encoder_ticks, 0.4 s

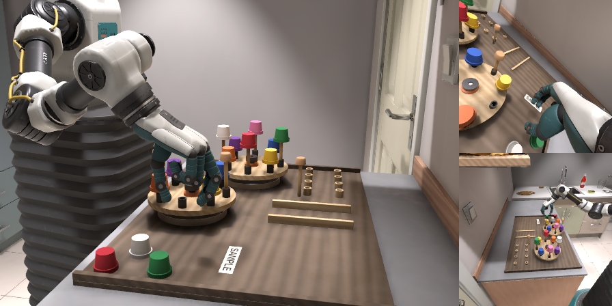R joints 41 43 76 54 -86 -26, 555 -491 101, 0 0 -100, 95 33 0, 40, tips 15 19 124, 23 74 125, 6 74 126, -10 41 66, -22 39 60. Torso joints 365. Base. Camera 866 -1086 350, -36 90 -26, 93 37 0
2515,2538,2917,2667,1068,1757,40,15,19,124,23,74,125,6,74,126,-10,41,66,-22,39,60,365,0,0,2048

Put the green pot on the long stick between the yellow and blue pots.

2570,2554,2731,2634,1152,1695,40,15,19,124,23,74,125,6,74,126,-10,41,66,-21,39,59,365,0,0,2048
